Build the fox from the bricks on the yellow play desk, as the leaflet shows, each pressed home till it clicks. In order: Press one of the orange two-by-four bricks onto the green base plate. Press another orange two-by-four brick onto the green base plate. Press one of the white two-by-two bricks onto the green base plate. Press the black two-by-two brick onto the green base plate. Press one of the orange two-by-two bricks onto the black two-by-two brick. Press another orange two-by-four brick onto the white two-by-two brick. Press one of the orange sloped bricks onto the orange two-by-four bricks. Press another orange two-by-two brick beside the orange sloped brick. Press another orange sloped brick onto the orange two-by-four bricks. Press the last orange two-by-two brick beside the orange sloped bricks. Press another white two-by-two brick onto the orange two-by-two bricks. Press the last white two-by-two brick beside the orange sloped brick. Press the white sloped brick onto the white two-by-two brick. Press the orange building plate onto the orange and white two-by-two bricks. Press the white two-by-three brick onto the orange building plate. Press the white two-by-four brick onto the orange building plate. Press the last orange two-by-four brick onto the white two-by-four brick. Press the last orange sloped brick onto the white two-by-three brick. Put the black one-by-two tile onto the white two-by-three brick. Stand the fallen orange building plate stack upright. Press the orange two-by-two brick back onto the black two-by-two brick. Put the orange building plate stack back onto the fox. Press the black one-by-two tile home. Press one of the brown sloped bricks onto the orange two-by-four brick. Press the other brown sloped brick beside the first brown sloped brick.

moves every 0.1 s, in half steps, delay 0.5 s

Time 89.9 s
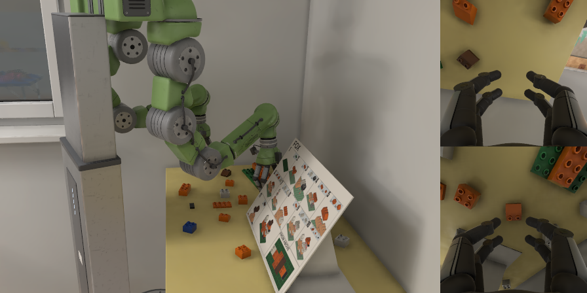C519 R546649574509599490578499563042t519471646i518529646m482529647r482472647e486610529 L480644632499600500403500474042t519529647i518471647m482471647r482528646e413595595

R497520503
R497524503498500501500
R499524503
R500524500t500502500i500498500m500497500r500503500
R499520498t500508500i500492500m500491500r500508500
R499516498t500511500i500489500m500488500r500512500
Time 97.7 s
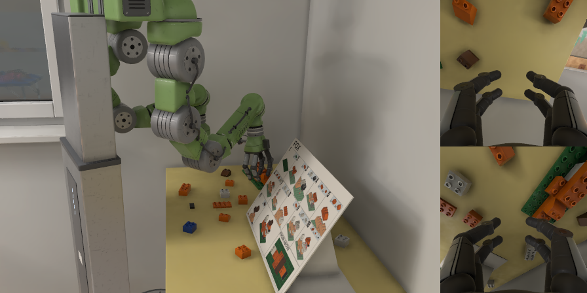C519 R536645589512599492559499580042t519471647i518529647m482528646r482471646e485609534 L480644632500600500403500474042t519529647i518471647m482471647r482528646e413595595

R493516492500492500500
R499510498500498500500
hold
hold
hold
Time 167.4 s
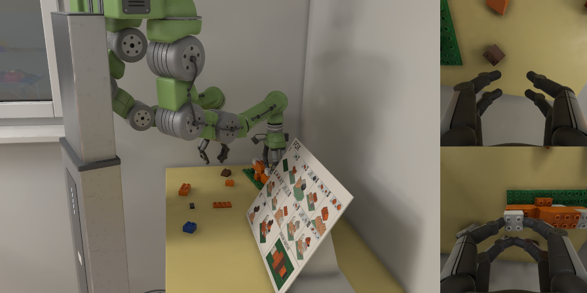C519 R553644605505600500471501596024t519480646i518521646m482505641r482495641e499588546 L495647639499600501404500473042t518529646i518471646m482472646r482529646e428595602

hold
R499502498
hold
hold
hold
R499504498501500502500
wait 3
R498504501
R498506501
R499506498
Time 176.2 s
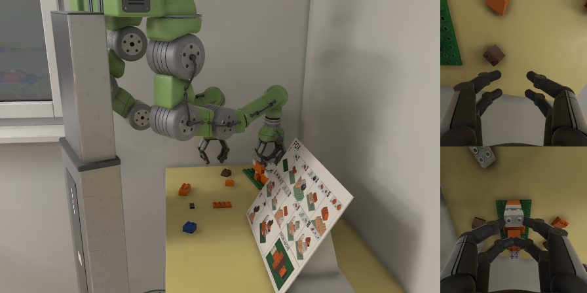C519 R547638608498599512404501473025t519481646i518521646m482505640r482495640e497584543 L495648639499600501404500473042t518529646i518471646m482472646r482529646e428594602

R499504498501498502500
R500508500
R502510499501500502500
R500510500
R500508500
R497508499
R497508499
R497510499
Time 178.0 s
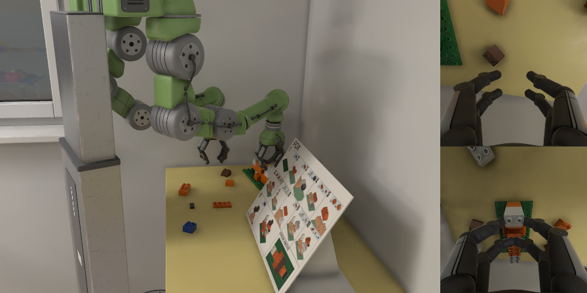C519 R548641608497599512404500472024t519481646i518521646m482505640r482495640e498585543 L495647639499600501404500473042t518529646i518471646m482472646r482529646e428594602

R497510499i500500501m500501500r500499500
R497506499t500498500i500501500m500501500r500499500
R499500498t500499500i500501500m500501500r500499500
R499496498t500498500i500502500m500502500r500498500
Rt500492501i500507500m500514503r500486503
Rm500517504r500483504
Rt499496501i500503500m500516504r500484504
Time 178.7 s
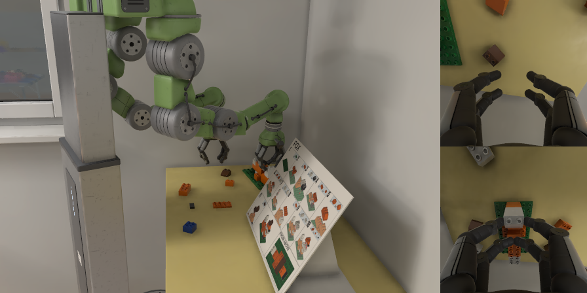C519 R547642608496599512404500472029t519478646i518523647m482507641r482493641e498585543 L495648639499600501404499473042t518529646i518471646m482472646r482529646e428595602

Rt499500500m500510502r500490502
Rm500506501r500494501
Rm500503501
hold
Rt500499500
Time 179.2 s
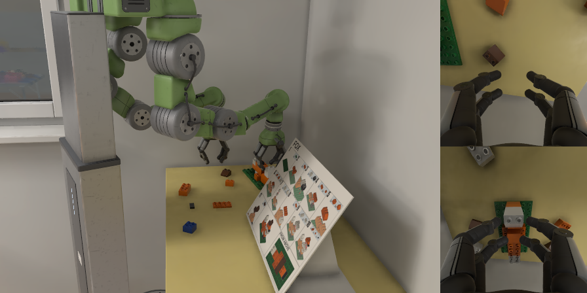C519 R547641608496599512404500472043t519471647i518530647m482521645r482479645e498585543 L495647639499600501404500473042t518529646i518471646m482472646r482529646e428594602

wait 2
Lt500502501i500498501m500497501r500502501
Lt500513503i500487503m500486503r500513503
Lt500527504i500471504m500471504r500529504
Lt500534501i500462500m500462500r500538500
Lt500529498i500469497m500468497r500531497
Lt500518496i500482496m500482496r500518496
Lt500510497
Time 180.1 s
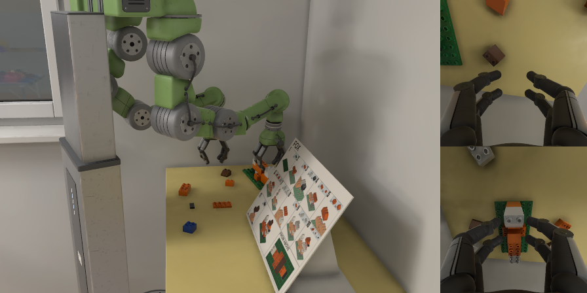C519 R548641608496599512404500472043t518471647i518530647m482529647r482472646e498585543 L495647639499600501404500473043t518530647i518471647m482471646r482529646e428594602

hold
Lt500501500
R497500499 L499502498t500490500i500505500m500505500r500495500
R497496499 L500502494500502500500t500487500i500511500m500511500r500489500
R501484497 L501504483500510500500t500489499i500511499m500512500r500488500
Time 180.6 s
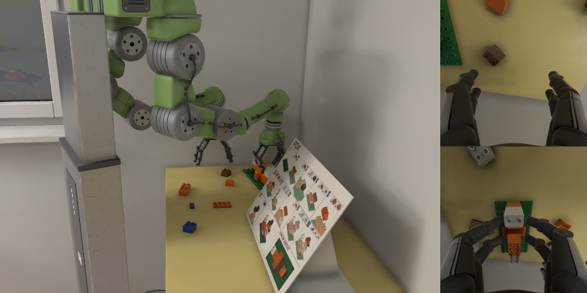C519 R548641608496599512404500472043t518471647i518530647m482529647r482472646e498585543 L495647639499600501404500473122t518569649i518430648m482430648r482570648e428594602

R503464495 L501504470500520500500t500492499i500510499m500511499r500489499
R508444487497500499500 L503504457500528500500t500494500i500510500m500511500r500489500
R515426474495500497500 L503506444500536500500t500495500i500512500m500512500r500489500
R522414465493500498500 L505506437500540500500t500495500i500512500m500512500r500488500
R528408457491500499500 L504506436498542501500t500494500i500511498m500512496r500488497
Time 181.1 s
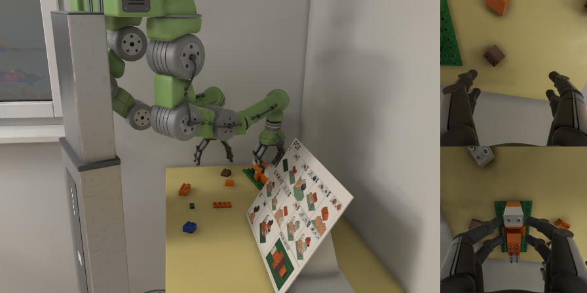C519 R547640608496599512404500472043t518471647i518530647m482529647r482472646e498585543 L495647639499600501404499474118t518566647i518432648m482432647r482568647e428594602

R531406452491500499500 L505506437497542499500t500492500i500512493m500512491r500488492
R531404452491500499500e513452500 L505506437497542499500t500492500i500513487m500513485r500487486e493506498
R528412455491500497500e522436503 L507506437498542501500t500491497i500512486m500511488r500489487e500506500
R526426464491500499500 L507506437500542500500t500491493i500504493m500503493r500497493
R519448473494500500500e516444505 L505506437499542498500t500491490i500503496m500503498r500497497
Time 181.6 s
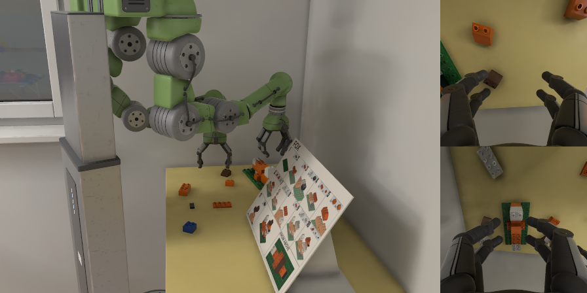C519 R551623603498600509404500472043t518471647i518529647m482529647r482472646e499577542 L496648627499600501400499502089t518555647i518450647m482451647r482550647e424595600

R507474483496500499500 L503508438498542501500t500488487i500502498
R502490493 L505504437498542501500t500490495i500503498m500505498r500496498
L507504437498542501500t500492500i500514495m500514495r500486495
R500502500 L505506437498542501500t500504501i500501500m500499500r500499500
L505506437498540501500t500502496m500496502r500503501
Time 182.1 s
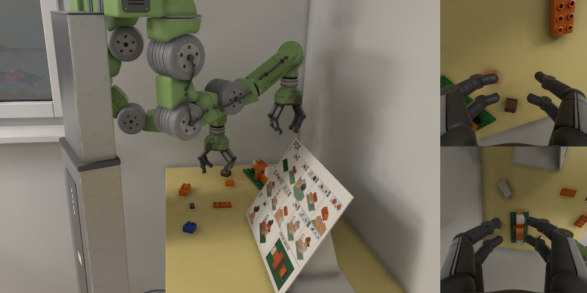C519 R559599591500600502404501472043t518471647i518529647m482528647r482472646e504562542 L499649609500600501409499541057t518541643i518469632m482469631r482531632e422597599

L505506437497540499500t500500495
L505506437497542499500r500503501
L505506437500542500500
L505506437500542500500
L505508439498540501500
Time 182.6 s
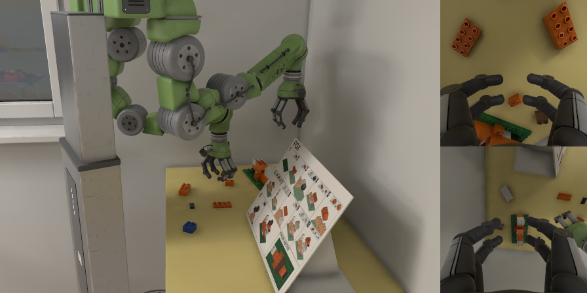C519 R561595589500600500404500472043t518471647i518529647m482528647r482472646e505560542 L500650592500600501433499574036t518529635i518477628m482478628r482523628e424598599

L505510444498536501500
L502514455498530501500
L501516470497520499500
L499516485499510498500
L501512496
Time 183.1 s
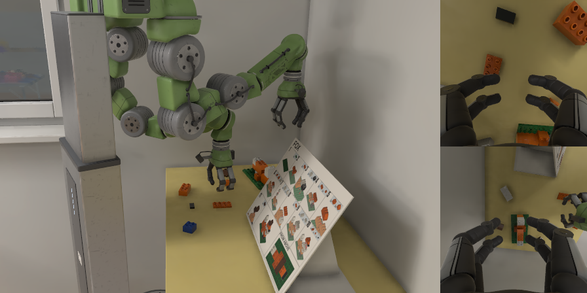C519 R561595589500600500404500472043t518471647i518529647m482528647r482472646e505560542 L502651575500600501467499594041t518529630i518472630m482471631r482529631e429599597

L499506498
hold
hold
hold
hold
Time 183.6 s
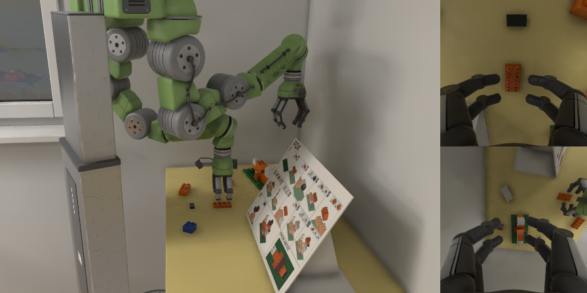C519 R561595589500600500404500472043t518471647i518529647m482528647r482472646e505560542 L503654565500600500490500599041t518529630i518472630m482471631r482529631e432601595

hold
L500506500
L500510500
L500516500500502500500
L500520500
L499522498
L497524499498500501500
L497524499
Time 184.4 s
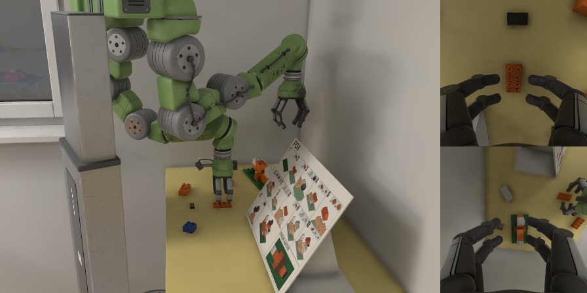C519 R561595589500600500404500472043t518471647i518529647m482528647r482472646e505560542 L503655565500600500490500599041t518529630i518472630m482471631r482529631e432601595

L500522500
L500518500
L498512501
hold
hold
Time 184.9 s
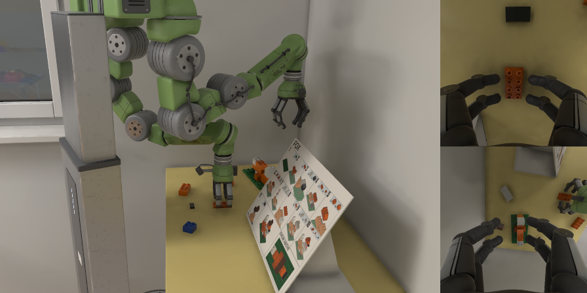C519 R561595589500600500404500472043t518471647i518529647m482528647r482472646e505560542 L503660564499600500491500600041t518529630i518472630m482471631r482529631e433602595

hold
Lt500494500i500505500m500505500r500495500
hold
Li500505500m500505500r500495500
Lt500498500i500505500m500505500r500495500
Li500505500m500505500r500495500
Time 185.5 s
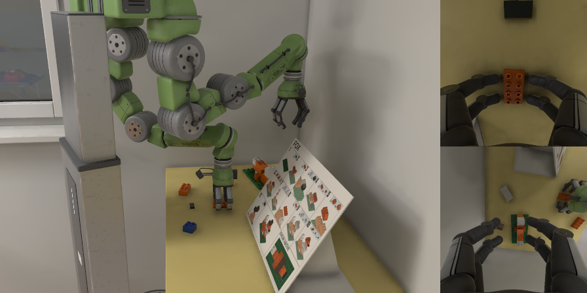C519 R561595589500600500404500472043t518471647i518529647m482528647r482472646e505560542 L503663565500600499491501600041t518529630i518472630m482471631r482529631e432603595

Lt500498500i500505500m500505500r500495500
Lt500501500i500501499m500502499r500498499
Lt500499499i500504498m500504498r500495498
Lt500497498i500507497m500508496r500492496
Lt500496498i500507497r500491496
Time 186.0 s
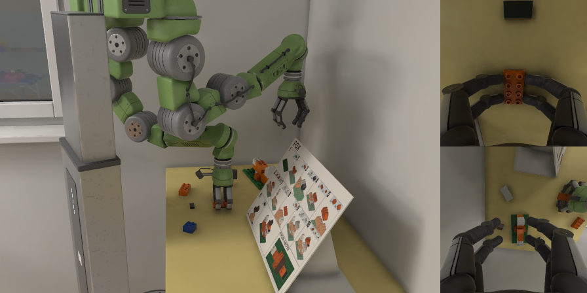C519 R561595589500600500404500472043t518471647i518529647m482528647r482472646e505560542 L503663565500600499491501600029t518523630i518478630m482477631r482522631e432603595

Lt500498499i500505498m500506497r500494497
Lt500499500i500503499m500504499r500495498
hold
hold
L500500500
L500494500
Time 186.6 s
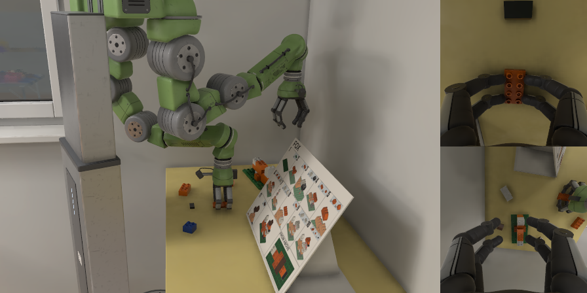C519 R561595589500600500404500472043t518471647i518529647m482528647r482472646e505560542 L503663565500600499491501600026t518522630i518480630m482479630r482521630e432603595

L499490498
L499488498t500498499i500504498m500505498r500494498
L497492499i500505498r500493497
L498492501t500497499m500506497r500492497
L502480506500496500500i500506498m500507497
L509466516500488500500
L523460537500470500500
L534460560500452500500
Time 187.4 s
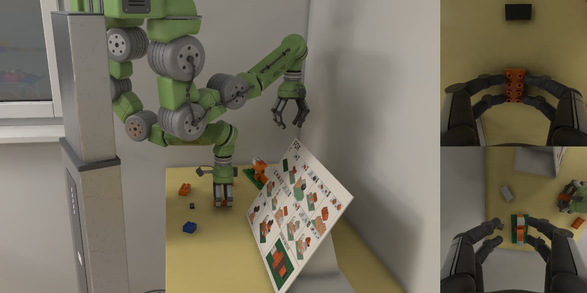C519 R561595589500600500404500472043t518471647i518529647m482528647r482472646e505560542 L503660564500600499491501600026t518522630i518480630m482480630r482521630e433602595

L548466583500436500500
L557472597502426499500
L559476603503420501500
L559476605502418499500
L561476604502418499500
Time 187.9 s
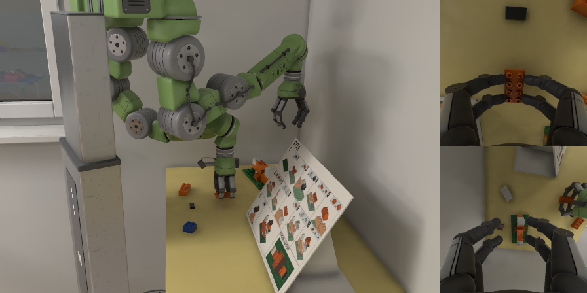C519 R561595589500600500404500472043t518471647i518529647m482528647r482472646e505560542 L506653569500600499479501598026t518522630i518480630m482480630r482521630e434600595

L561476604502418499500t500497498e566470527
L559476605502420499500e567470533
L559478603501422497500
L554486594501428497500
L545500580502438499500
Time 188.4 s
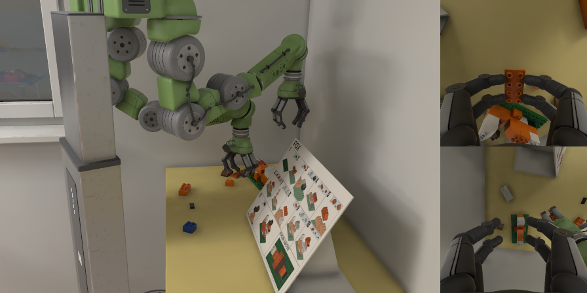C519 R561595589500600500404500472043t518471647i518529647m482528647r482472646e505560542 L521644595500600499422500562026t518522630i518480630m482480630r482521630e444594598

L532518553502458499500
L518528528501478497500
L507526508501490497500
L502518499
L499510498
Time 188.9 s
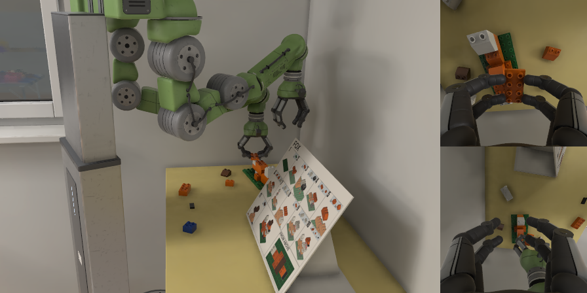C519 R561595589500600500404500472043t518471647i518529647m482528647r482472646e505560542 L536638623500600498400500493026t518522630i518480630m482480630r482521630e461586608

hold
hold
hold
hold
hold
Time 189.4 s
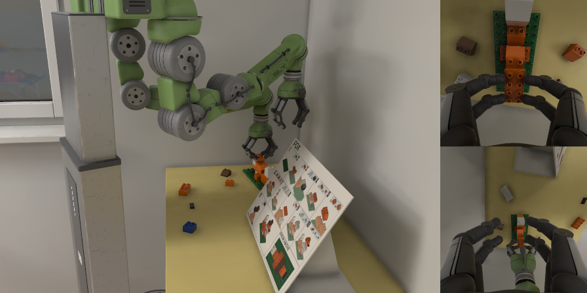C519 R561595589500600500404500472043t518471647i518529647m482528647r482472646e505560542 L541643631500600499404500471026t518522630i518480630m482480630r482521630e466585611

hold
R497502499
hold
L499500498
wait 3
L500502500
hold
hold
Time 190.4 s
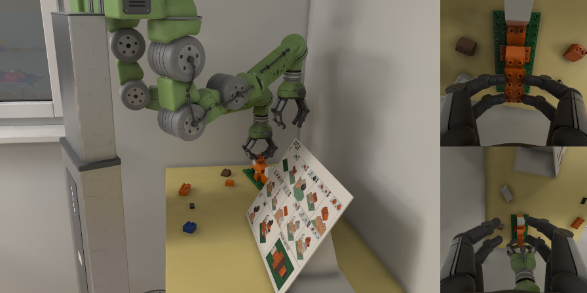C519 R561595589500600500404500472043t518471647i518529647m482528647r482472646e505560542 L541644631501600499404500471026t518522630i518480630m482480630r482521630e466586611

hold
L498502501502500499500t500492496i500513494m500513493r500485493
L498504501t500486492i500521487m500522486r500477486
L500504500503500501500t500484491i500525485m500525484r500473483
L500504500503500501500
L499506498
L497508499i500525484
L498508501
L498508501
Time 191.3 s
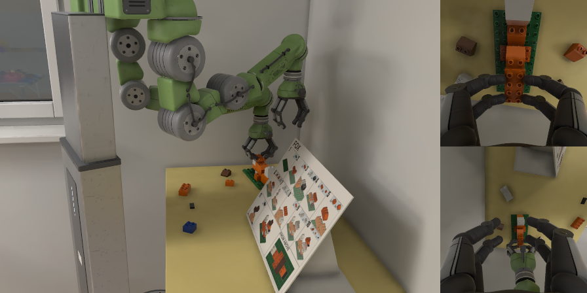C519 R561595589500600500404500472043t518471647i518529647m482528647r482472646e505560542 L541644631501600500404501471026t518522630i518480630m482480630r482521630e466586611

L498512501
L497518499
L497524499
L498530501
L498534501501500502500m500526483
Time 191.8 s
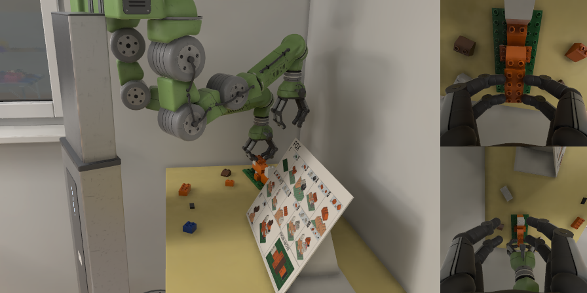C519 R561595589500600500404500472043t518471647i518529647m482528647r482472646e505560542 L541645631500600501404500471026t518522630i518480630m482480630r482521630e466586611

L497536499
L497538499
hold
hold
L497532499
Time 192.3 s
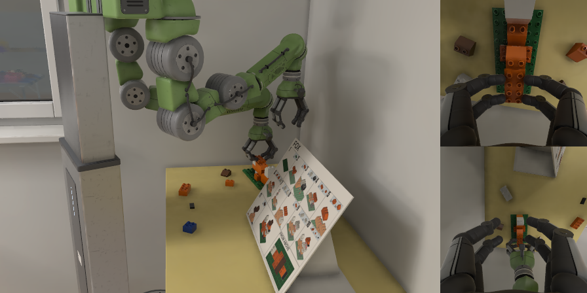C519 R560595589500600500404501472043t518471647i518529647m482528647r482472646e505560542 L541645631501600501404501471026t519522629i518480630m482480630r482521629e467586611

L497524499
L497516499
L497506499
L497500499
L497496499
L497496499
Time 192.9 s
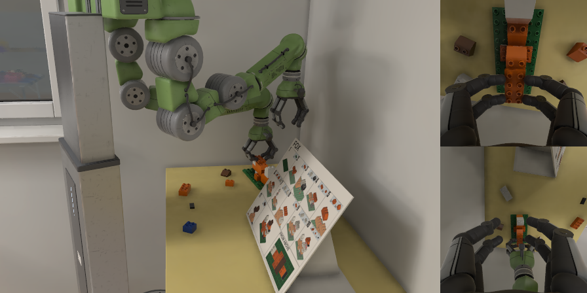C519 R560595589500600500404501472043t518471647i518529647m482528647r482472646e505561542 L542645631501600501404501472026t519522629i518480629m482480629r482522629e467586611

hold
hold
hold
hold
hold
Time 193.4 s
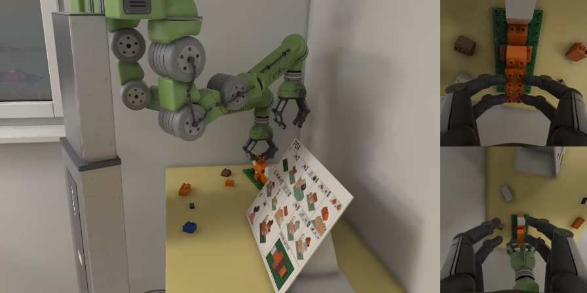C519 R561595589500600500404500472043t518471647i518529647m482528647r482472646e505560542 L542645631500600501404500471026t519522630i518481629m482480630r482522630e467586611

hold
hold
hold
hold
L498504501499500503500
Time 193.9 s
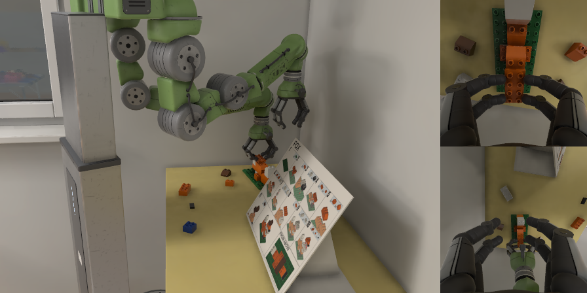C519 R561595589500600500404500472043t518471647i518529647m482528647r482472646e505560542 L541644631500600501404500471026t519522630i518481629m482480630r482522630e466586611

hold
L500504500
hold
L497506499500502500500
L497508499
L500512500
L500518500
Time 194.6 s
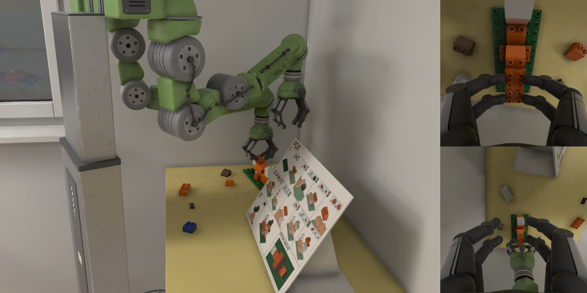C519 R561595589500600500404500472043t518471647i518529647m482528647r482472646e505560542 L541645631499600501404499471026t519522630i518481629m482480630r482522630e467585611

L498522501t500483490m500525485r500472482
L498528501
L498532501t500484491m500525484r500473483
L497534499
L497530499
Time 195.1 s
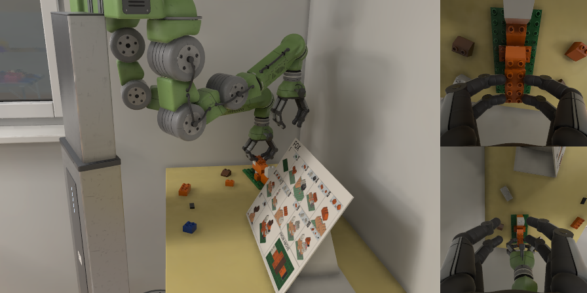C519 R561595589500600500404500472043t518471647i518529647m482528647r482472646e505560542 L541645631499600501404499472026t519522630i518481629m482480630r482522630e467586611

hold
hold
L496526499t500491497i500514494m500514494r500484494
L496522499t500500501i500501500m500501500r500499500
L496516499t500501500i500499500m500499500r500500501
L496510499t500502500i500498500m500498500r500501500
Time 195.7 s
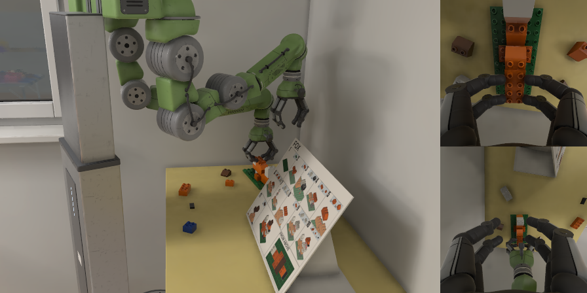C519 R560595589500600500404501472043t518471647i518529647m482528647r482472646e505560542 L542646631500600501404500473026t519523629i518480629m482480629r482522629e468586611

L496504499t500503500i500497501m500497501r500502501
L497500499t500503500i500497501m500497501r500503501
Lt500504501i500492501m500492501r500507501
L497498499i500493501r500505501
hold
hold
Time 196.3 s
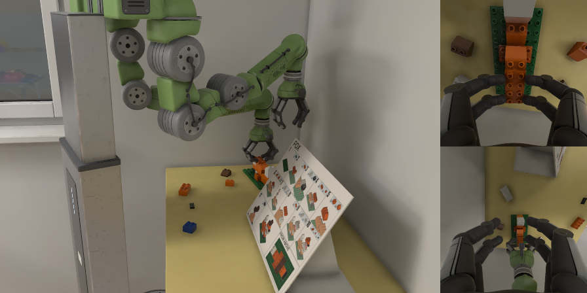C519 R561595589500600500404500472043t518471647i518529647m482528647r482472646e505560542 L542647631499600501404499472028t519524629i518480629m482480629r482523629e468586611

hold
hold
hold
Lt500500501i500499501m500500501
Lt500505506i500494506m500495506r500505505
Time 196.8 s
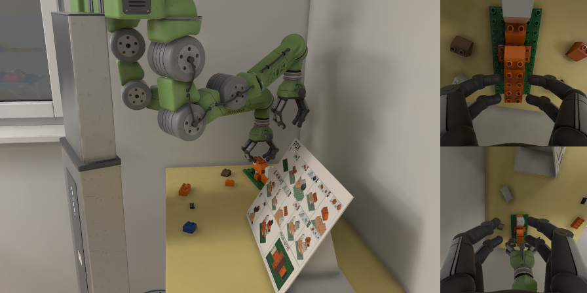C519 R561595589500600500404500472043t518471647i518529647m482528647r482472646e505560542 L541646631499600501404499472040t519528630i518473630m482472630r482529630e467586611

Lt500516513i500481514m500481514r500519514
Lt500532516i500466516m500466516r500534516
Lt499534510i500463509m500463509r500537509
Lt499525503i500476502
Lt500514499i500489499m500489499r500511499
hold
Lr500501500
hold
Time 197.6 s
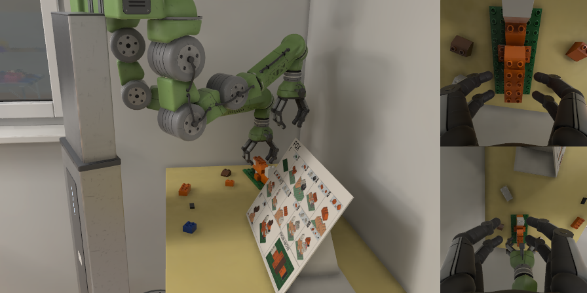C519 R561595589500600500404500472043t518471647i518529647m482528647r482472646e505560542 L541646631499600501404499472080t519547644i518451645m482451645r482549645e467586611

L499500498
L499494498
L498480501
L498468501t500497500i500503500m500503500r500497500
L497460499t500491500i500509500m500509500r500491500
L499460498t500488500i500512500m500512500r500488500
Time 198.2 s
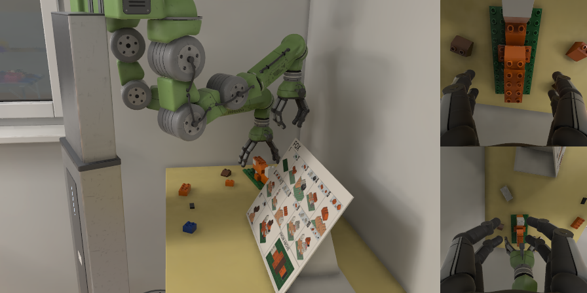C519 R561595589500600500404500472043t518471647i518529647m482528647r482472646e505560542 L541646631499600501404499472126t519574647i518426647m482426646r482574646e467586611

L500472500t500490500i500511500m500511500r500488500
L500486500t500493500i500511500m500511500r500489500
Lt500495500i500511500m500511500r500488500
Lt500495500i500511500m500511500r500488500
Lt500494500i500511500m500511500r500488500
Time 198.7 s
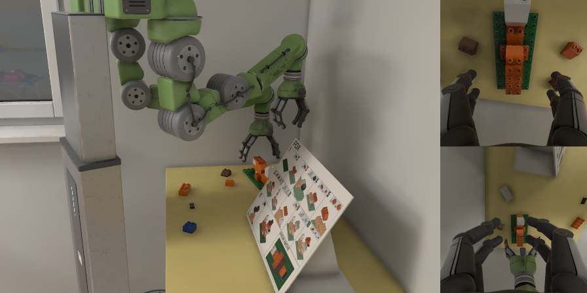C519 R561595589500600500404500472043t518471647i518529647m482528647r482472646e505560542 L541639631499600501404499472124t519570647i518430647m482431647r482570647e467583611

Lt500492500i500511500m500512500r500488500
Lt500492500i500511500m500512500r500488500
Lt500491500i500512500m500512500r500488500 B506502500
Lt500491500i500512500m500512500r500489500 B517506500
Lt500491500i500505500m500505500r500495500 B528511500
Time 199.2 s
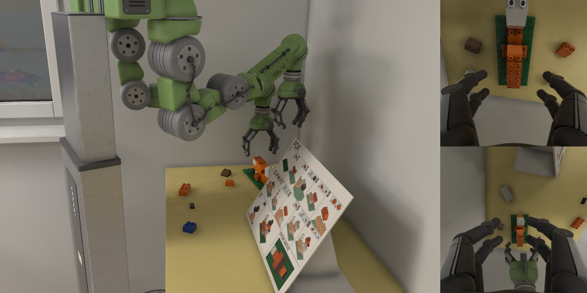C519 R561595589500600500404500472043t518471647i518529647m482528647r482472646e505560542 L541635631499600501404499472092t519557647i518448647m482449647r482551647e468581611

Lt500490500i500505500m500505500r500496500 B533513500
Lt500488500 B531511500
Lt500494499i500512498m500511498r500489498 B521507500
Li500502500m500501500r500499500 B508503500
Lt500498500i500499500
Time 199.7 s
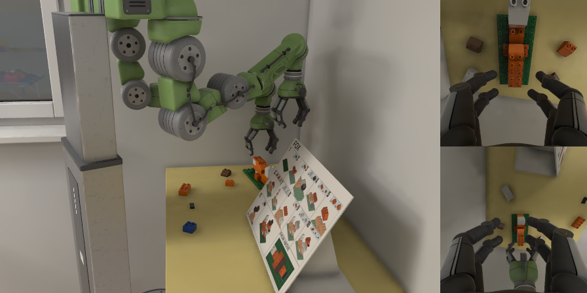C519 R562594590501600501404501472043t518471647i518529647m482528647r482472646e507560544 L543634633499600501404499472062t519544647i518465647m482466647r482533647e470581614

hold
Lt500498500
hold
hold
hold
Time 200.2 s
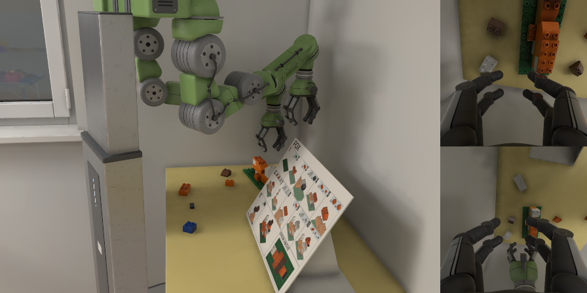C519 R573596604500600499404499472043t518471647i518529647m482528647r482472646e515560555 L554636646498600500404498472040t519531646i518475646m482475646r482525646e478581624

hold
hold
L494498496
L500502500500502500500
L508506504500506500500
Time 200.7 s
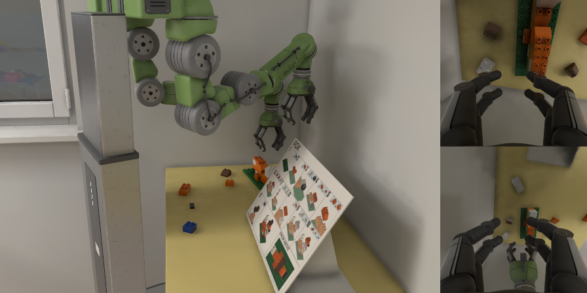C519 R572595602500600500404500472043t518471647i518529647m482528647r482472646e516560555 L552635644498600501404499472042t519529647i518471647m482471647r482528647e478581624

L517510507500514500500
L537516511499534498500
L557526513499554498500
L568536516499566498500
L564544517499564498500
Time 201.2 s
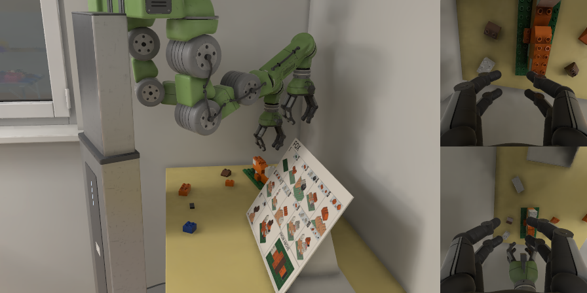C519 R571595601500600500404500472043t518471647i518529647m482528647r482472646e515560554 L552635644499600501404499473042t519529647i518471647m482471647r482529647e478581624

L546548512499546496500
L525544507501526496500
L509530501
L502514499
hold
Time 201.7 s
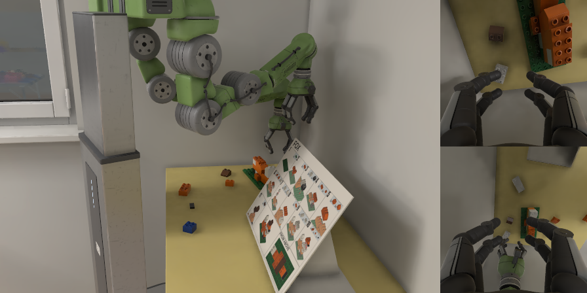C519 R571595602500600500404500472043t518471647i518529647m482528647r482472646e515560554 L564641647499600500401499510042t519529647i518471647m482471647r482529647e490579627

hold
hold
hold
hold
hold
